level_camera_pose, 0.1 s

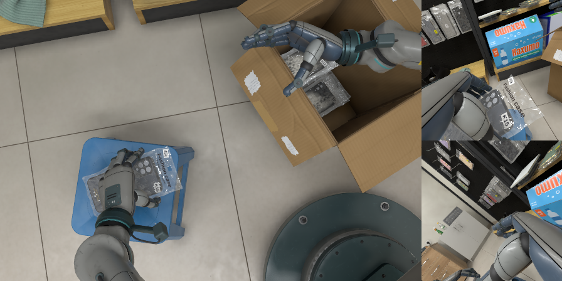R 105 662 201, -78 0 -62, -62 1 78, 93, tips 15 -10 122, 21 103 119, 4 104 123, -13 106 120, -29 101 99. L -130 789 6, 31 93 17, 36 5 -93, 89, tips 15 7 122, 21 -98 121, 4 -96 123, -13 -98 119, -28 -93 103. Camera 1189, 0 100 10, 100 0 0
R526665300422500438438501578093t500500500i500500500m500500500r500500500l500500500 L468697252531593517536505407089t500500500i500500500m500500500r500500500l500500500

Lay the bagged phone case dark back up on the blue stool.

R526666300t500501500r500499500l500500501 L464707249518598509532502405074t499489502i500503501m500507500r500503501l500499500
